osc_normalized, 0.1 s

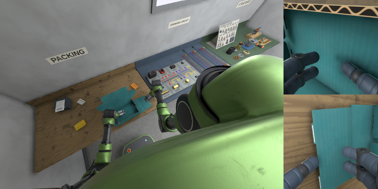R 446 -301 37, -4 57 -82, -5 82 57, 32, tips 0 -25 145, 12 24 147, -12 24 147. L 435 -1 31, 18 -56 -81, 4 82 -57, 30, tips 0 23 145, 12 -24 146, -12 -24 146. Base. Camera 88 -34 920, 44 -24 -87, -48 -88 0

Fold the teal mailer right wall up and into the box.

[0.000, 0.025, -0.004, 0.000, 0.000, 0.000, 0.48, 0.000, 0.000, 0.000, 0.000, 0.000, 0.000, 0.000, 0.000, 0.000, 0.000, 0.000, 0.000, 0.000, 0.000, 0.000, 0.11, 0.000, 0.009, 0.000, 0.000, 0.000, 0.000, 0.000, 0.000, 0.000, 0.000, 0.000, 0.000]
